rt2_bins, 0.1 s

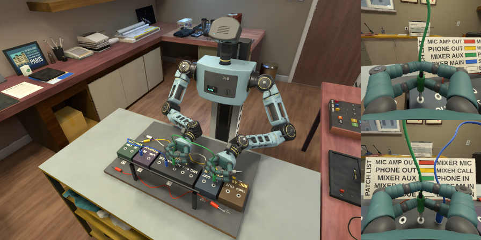R 671 -4 136, 100 -1 -2, -1 -100 2, 0, tips 19 -4 107, 19 6 107, -19 11 107, -19 -12 107. L 671 179 134, 98 -18 -3, -17 -98 2, 0, tips 19 4 107, 19 -6 107, -19 -12 107, -19 12 107. Base. Camera 1132 319 777, -68 -40 -61, -48 88 -4

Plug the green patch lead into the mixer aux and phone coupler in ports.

0 127 128 125 128 128 128 255 128 128 128 128 128 128 128 128 128 128 128 128 128 128 125 128 128 128 255 128 128 128 128 128 128 128 128 128 128 128 128 128 128 128
